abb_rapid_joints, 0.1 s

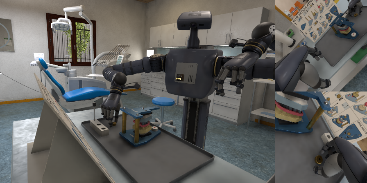R joints 66 56 -77 120 49 -62 46, 508 -171 21, 0 0 -100, 93 38 0, 24, tips 15 20 125, 15 74 125, 6 43 74, -10 40 66, -22 39 59. L joints 91 86 -62 133 98 -76 20, 389 279 227, 0 0 -100, -87 50 0, 68, tips 15 -5 125, 24 -88 125, 6 -88 126, -10 -40 66, -22 -39 59. Torso joints 657. Camera 1031 389 330, -76 -61 -20, -63 77 3
T_ROB_R: MoveAbsJ [65.7,56.4,-76.8,119.7,49.4,-62.4,46.0], vmax, fine, tool0;
T_ROB_R: g_MoveTo 24.1;
T_ROB_R: Set_thumb [14.9,19.5,124.7];
T_ROB_R: Set_index [15.1,74.1,125.5];
T_ROB_R: Set_middle [6.1,43.2,74.1];
T_ROB_R: Set_ring [-10.2,40.1,65.7];
T_ROB_R: Set_little [-21.8,39.3,59.3];
T_ROB_L: MoveAbsJ [90.8,86.4,-62.1,133.0,97.9,-75.9,19.7], vmax, fine, tool0;
T_ROB_L: g_MoveTo 67.8;
T_ROB_L: Set_thumb [14.8,-5.0,124.5];
T_ROB_L: Set_index [24.0,-87.7,125.4];
T_ROB_L: Set_middle [6.1,-87.9,125.6];
T_ROB_L: Set_ring [-9.7,-40.0,65.8];
T_ROB_L: Set_little [-21.6,-39.3,59.3];
Set_torso [657.2];

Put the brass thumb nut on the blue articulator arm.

T_ROB_R: g_MoveTo 15.8;
T_ROB_R: Set_thumb [14.9,25.4,124.7];
T_ROB_R: Set_index [15.1,69.1,125.5];
T_ROB_R: Set_middle [6.0,43.4,73.5];
T_ROB_R: Set_ring [-10.3,40.0,65.7];
T_ROB_R: Set_little [-21.5,39.4,59.3];
T_ROB_L: g_MoveTo 68.3;
T_ROB_L: Set_thumb [14.9,-4.9,124.5];
T_ROB_L: Set_index [24.0,-87.9,125.4];
T_ROB_L: Set_middle [6.1,-88.8,125.6];
T_ROB_L: Set_ring [-9.7,-40.0,65.7];
T_ROB_L: Set_little [-21.4,-39.3,58.7];
